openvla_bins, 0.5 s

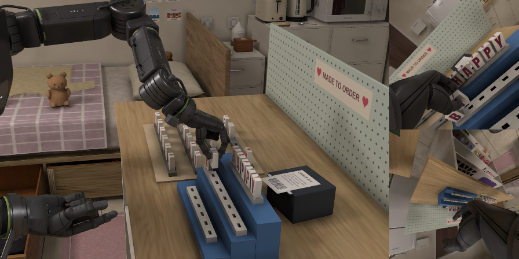R -134 122 753, 96 -28 2, 9 39 92, 29, tips 12 11 104, 12 68 105, 5 37 62, -9 34 56, -18 33 50. L 44 56 1168, 14 90 41, -97 21 -13, 10, tips 13 -29 104, 20 -51 105, 5 -51 104, -8 -36 47, -18 -35 43. Base. Camera 627, 1 -92 -38

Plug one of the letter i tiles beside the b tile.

128 128 128 128 128 128 92 128 128 128 128 128 128 128 128 128 128 128 128 128 128 128 126 134 129 128 127 126 0 128 128 128 128 128 128 128 128 128 128 128 128 128 128 128 128 128 128
